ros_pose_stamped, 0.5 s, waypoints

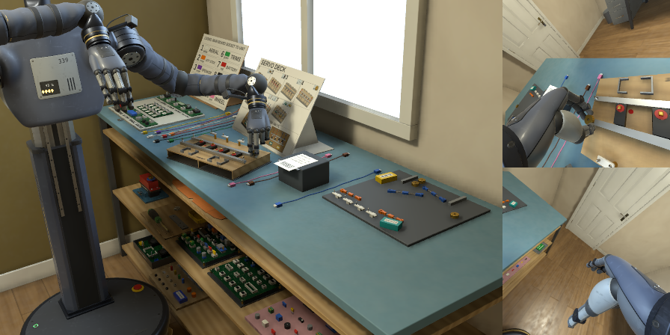R 434 72 1168, 0 0 -100, 100 0 0, 96, tips 15 -12 123, 21 106 124, 4 106 125, -13 107 122, -28 104 102. L 266 549 864, 0 0 -100, -84 54 0, 13, tips 15 -32 124, 24 -60 125, 6 -59 125, -10 -43 56, -22 -42 51. Base. Camera 1737 -335 1544, -79 47 -40, 53 85 -5
right_pose: {position: {x: 0.4343, y: 0.0723, z: 1.1682}, orientation: {x: -0.707, y: -0.707, z: 0.000, w: 0.000}}
right_gripper: {position: 0.0960}
right_thumb: {thumb_x: 0.0149, thumb_y: -0.0121, thumb_z: 0.1231}
right_index: {index_x: 0.0211, index_y: 0.1057, index_z: 0.1242}
right_middle: {middle_x: 0.0039, middle_y: 0.1063, middle_z: 0.1253}
right_ring: {ring_x: -0.0126, ring_y: 0.1067, ring_z: 0.1216}
right_little: {little_x: -0.0282, little_y: 0.1044, little_z: 0.1022}
left_pose: {position: {x: 0.2664, y: 0.5491, z: 0.8644}, orientation: {x: -0.479, y: 0.878, z: -0.002, w: 0.001}}
left_gripper: {position: 0.0126}
left_thumb: {thumb_x: 0.0152, thumb_y: -0.0317, thumb_z: 0.1240}
left_index: {index_x: 0.0241, index_y: -0.0596, index_z: 0.1252}
left_middle: {middle_x: 0.0055, middle_y: -0.0589, middle_z: 0.1247}
left_ring: {ring_x: -0.0101, ring_y: -0.0433, ring_z: 0.0558}
left_little: {little_x: -0.0219, little_y: -0.0417, little_z: 0.0505}
base: {forward: 0.0000, left: 0.0000, turn_left: 0.000}

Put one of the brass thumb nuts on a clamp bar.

right_pose: {position: {x: 0.4349, y: 0.0727, z: 1.1680}, orientation: {x: -0.707, y: -0.707, z: 0.000, w: 0.000}}
right_thumb: {thumb_x: 0.0149, thumb_y: -0.0120, thumb_z: 0.1231}
left_pose: {position: {x: 0.2672, y: 0.5491, z: 0.8626}, orientation: {x: -0.099, y: 0.995, z: 0.002, w: 0.000}}
left_gripper: {position: 0.0000}
left_thumb: {thumb_x: 0.0152, thumb_y: -0.0485, thumb_z: 0.1180}
left_index: {index_x: 0.0221, index_y: -0.0506, index_z: 0.1222}
left_middle: {middle_x: 0.0055, middle_y: -0.0529, middle_z: 0.1218}
left_ring: {ring_x: -0.0106, ring_y: -0.0437, ring_z: 0.0553}
left_little: {little_x: -0.0212, little_y: -0.0409, little_z: 0.0512}
base: {forward: -0.0002, left: 0.0000, turn_left: 0.000}
